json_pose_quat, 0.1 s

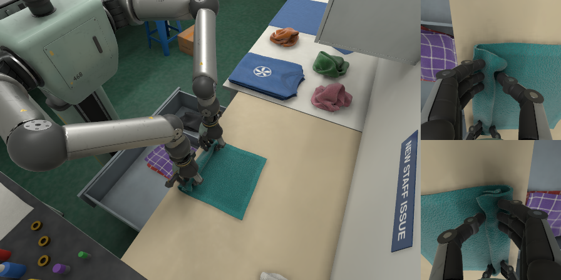R 551 -81 811, 5 2 -100, -100 1 -5, 19, tips 0 -19 145, 23 20 146, 0 17 145, -23 19 146. L 550 95 811, 4 -2 -100, 100 1 4, 20, tips 0 19 145, 23 -18 147, 0 -18 145, -23 -18 146. Base. Camera 833 -357 1592, -32 49 -81, 87 49 -4
{"right": {"position": [0.551, -0.081, 0.811], "rotation": [0.026, -0.704, 0.710, -0.009], "gripper": 0.019, "thumb": [0.000, -0.019, 0.145], "index": [0.023, 0.020, 0.146], "middle": [0.000, 0.017, 0.145], "ring": [-0.023, 0.019, 0.146]}, "left": {"position": [0.550, 0.095, 0.811], "rotation": [0.019, 0.705, 0.709, 0.008], "gripper": 0.020, "thumb": [0.000, 0.019, 0.145], "index": [0.023, -0.018, 0.147], "middle": [0.000, -0.018, 0.145], "ring": [-0.023, -0.018, 0.146]}, "base": [0.000, 0.000, 0.000]}

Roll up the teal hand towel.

{"right": {"position": [0.554, -0.081, 0.810], "rotation": [0.044, -0.703, 0.709, -0.027], "gripper": 0.025, "thumb": [0.000, -0.022, 0.145], "index": [0.023, 0.024, 0.147], "middle": [0.000, 0.021, 0.146], "ring": [-0.023, 0.023, 0.146]}, "left": {"position": [0.552, 0.095, 0.809], "rotation": [0.037, 0.704, 0.709, 0.026], "gripper": 0.026, "thumb": [0.000, 0.021, 0.145], "index": [0.023, -0.022, 0.147], "middle": [0.000, -0.022, 0.146], "ring": [-0.023, -0.022, 0.147]}}
